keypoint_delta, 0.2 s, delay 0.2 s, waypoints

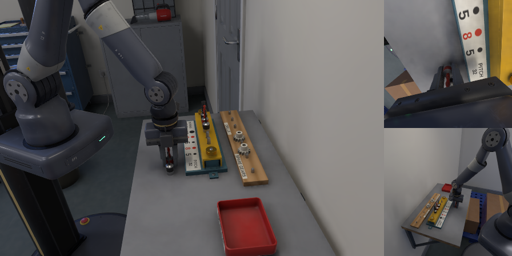R -95 487 659, -1 100 0, 100 1 7, 20. Base. Camera 502, -3 50 87, 100 7 0

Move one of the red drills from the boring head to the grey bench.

R500500500484501499518501501 B500500500
